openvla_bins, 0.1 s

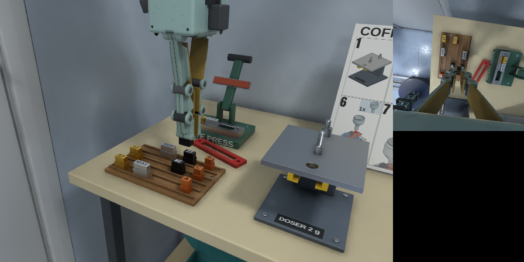R -14 -12 558, -2 92 40, 50 -34 80, 11. Camera 324, 2 -91 -42

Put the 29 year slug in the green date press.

136 122 142 128 128 128 0
